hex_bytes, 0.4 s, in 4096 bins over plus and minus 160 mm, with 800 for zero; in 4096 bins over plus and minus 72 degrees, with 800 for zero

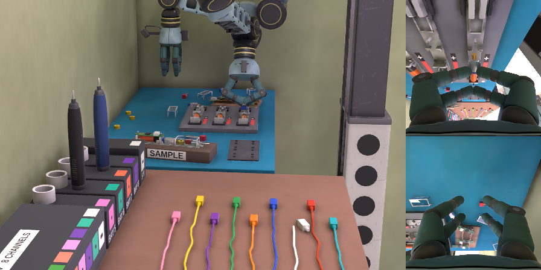R -98 429 2047, 0 100 1, 9 -1 100, 31, tips 18 -24 131, 19 24 131, -19 24 131, -19 -23 131. L 110 480 1782, -3 93 -37, 100 0 -9, 5, tips 19 12 109, 19 -10 109, -19 -6 108, -19 6 108. Base. Camera 526, 0 30 95, 100 0 0

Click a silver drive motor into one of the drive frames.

800800800800800800B8D8008008008008008008008008008008008007F380382B8097FF81BFFF800800800800800800800800800800800800800800800
